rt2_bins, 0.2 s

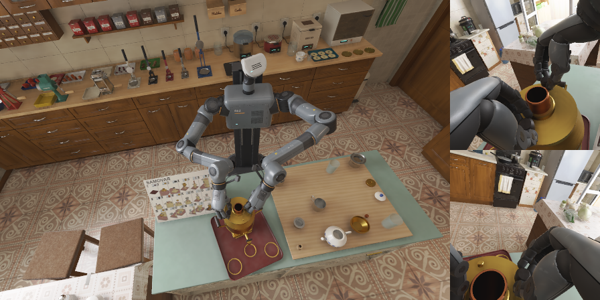R 682 -130 278, 14 31 -94, 92 -40 1, 18, tips 16 30 123, 25 65 125, 6 63 124, -14 43 56. L 641 -29 278, -13 -32 -94, -92 40 -1, 18, tips 18 -30 123, 25 -64 124, 6 -65 125, -14 -43 56. Base. Camera 1034 -65 1238, -60 -7 -80, -1 100 -8

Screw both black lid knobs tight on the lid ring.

0 128 128 129 128 128 153 202 128 124 129 128 131 129 128 130 129 128 128 128 128 128 129 128 128 152 204 128 131 129 128 126 129 128 126 129 128 129 129 128 128 128
